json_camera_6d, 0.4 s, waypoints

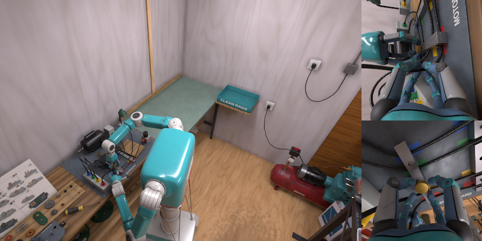R -516 339 1589, -3 76 65, 97 17 -15, 37, tips 0 -25 123, 25 0 123, 0 25 123, -25 0 123. L -491 392 1520, -41 -32 86, 77 38 51, 9, tips 0 11 123, 10 0 122, 0 -11 122, -12 0 123. Base. Camera 2226, 4 -76 -65
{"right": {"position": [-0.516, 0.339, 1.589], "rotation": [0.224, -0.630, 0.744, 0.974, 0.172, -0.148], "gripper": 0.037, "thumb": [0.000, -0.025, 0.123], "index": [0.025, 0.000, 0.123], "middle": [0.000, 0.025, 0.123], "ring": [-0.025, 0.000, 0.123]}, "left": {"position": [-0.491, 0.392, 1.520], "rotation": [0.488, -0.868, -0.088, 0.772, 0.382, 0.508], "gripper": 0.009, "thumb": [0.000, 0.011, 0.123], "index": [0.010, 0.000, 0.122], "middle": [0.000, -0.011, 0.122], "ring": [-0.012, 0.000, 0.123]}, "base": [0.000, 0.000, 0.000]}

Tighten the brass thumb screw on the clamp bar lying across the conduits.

{"right": {"position": [-0.516, 0.341, 1.591], "rotation": [-0.494, -0.581, 0.647, 0.869, -0.295, 0.398], "gripper": 0.029, "thumb": [0.000, -0.021, 0.123], "index": [0.021, 0.000, 0.123], "middle": [0.000, 0.020, 0.123], "ring": [-0.020, 0.000, 0.123]}, "left": {"position": [-0.490, 0.392, 1.520], "rotation": [0.488, -0.868, -0.088, 0.772, 0.383, 0.508], "gripper": 0.000, "thumb": [0.000, 0.001, 0.117], "index": [-0.003, 0.000, 0.115], "middle": [0.000, 0.002, 0.115], "ring": [0.003, 0.000, 0.115]}, "base": [0.000, 0.000, 0.000]}
